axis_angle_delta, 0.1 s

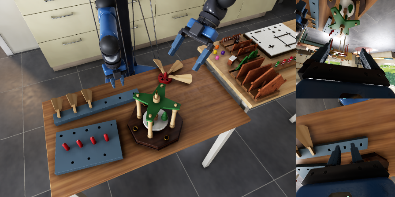R 310 -394 819, 0 1 -100, 44 90 1, 33. L 592 -310 1076, -6 -69 -72, 100 -9 0, 94. Base. Camera 836 -761 1512, -41 45 -79, 75 66 -1

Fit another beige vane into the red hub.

right position: -1.5 -5.1 -0.6; rotation: -0.65 0.68 0.33 0.9
left position: 0.0 0.0 0.0
base: 0.0 0.0 0.0
